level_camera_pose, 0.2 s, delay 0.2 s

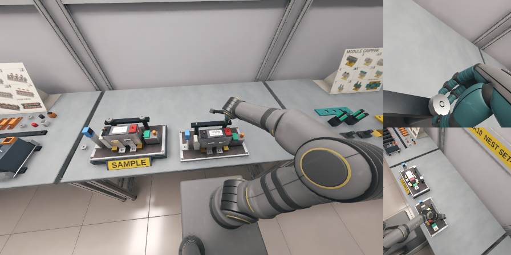R 188 515 444, -1 100 1, 46 -1 89, 25, tips 7 19 104, 19 57 106, 2 55 105. Base. Head -6 53. Camera 633, 0 80 61, 100 0 0
R547629361499600501546499589025t500500500i500500500m500500500 B500500500 E500500

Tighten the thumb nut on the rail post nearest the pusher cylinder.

R547629361499600501546499589046t505491500i499511500m501512500
